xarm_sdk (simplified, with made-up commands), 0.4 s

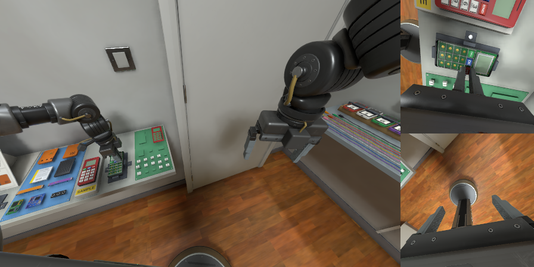R 354 -158 320, 0 0 -100, 0 -100 0, 110. L 497 437 55, 0 0 -100, 91 41 0, 10. Camera 133 5 595, 72 5 -69, 7 -100 0
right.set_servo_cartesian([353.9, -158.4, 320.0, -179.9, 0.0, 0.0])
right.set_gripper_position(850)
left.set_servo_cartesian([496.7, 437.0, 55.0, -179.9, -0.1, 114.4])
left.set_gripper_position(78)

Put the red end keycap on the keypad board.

right.set_servo_cartesian([353.2, -157.8, 320.3, -179.9, -0.1, 0.0])
left.set_servo_cartesian([496.1, 438.0, 52.0, -179.9, 0.0, 113.9])
left.set_gripper_position(3)
